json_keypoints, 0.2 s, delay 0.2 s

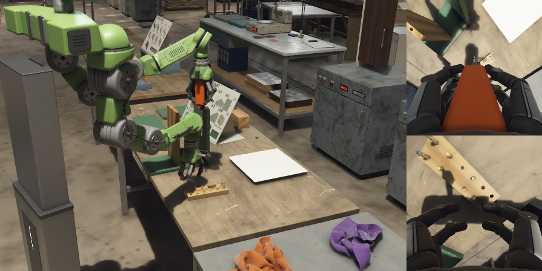R 496 -27 69, 0 0 -100, -90 -43 0, 35, tips 19 -31 132, 18 20 130, -18 22 131, -18 -21 130. L 599 37 383, 0 0 -100, 48 -88 0, 35, tips 19 25 145, 18 -26 146, -18 -25 146, -18 26 146. Base. Camera -519 -1417 988, 57 73 -39, 79 -61 0
{"right": {"points": [496.3, -27.7, 189.1, 520.7, -15.5, 69.1, 471.0, -39.3, 69.2], "thumb": [18.6, -30.7, 132.4], "index": [18.4, 20.4, 130.3], "middle": [-18.4, 21.7, 130.7], "ring": [-18.4, -20.9, 130.4]}, "left": {"points": [598.7, 36.9, 502.9, 612.2, 12.7, 382.9, 586.0, 61.0, 382.9], "thumb": [19.2, 24.9, 145.4], "index": [18.4, -26.0, 145.8], "middle": [-18.4, -25.0, 145.6], "ring": [-18.4, 25.6, 146.0]}, "base": [0.0, 0.0, 0.000]}

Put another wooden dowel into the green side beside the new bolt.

{"right": {"points": [495.3, -25.7, 186.6, 514.3, -15.5, 66.7, 476.1, -34.2, 66.6], "thumb": [18.6, -20.8, 130.8], "index": [18.4, 17.2, 130.4], "middle": [-18.4, 17.5, 130.8], "ring": [-18.4, -17.4, 130.4]}, "left": {"points": [598.4, 36.7, 503.9, 608.3, 19.1, 383.9, 589.2, 54.3, 383.9], "thumb": [18.5, -6.1, 131.3], "index": [19.4, 16.9, 123.8], "middle": [-17.4, 18.0, 121.7], "ring": [-17.4, -17.4, 123.0]}, "base": [0.0, -0.1, 0.000]}
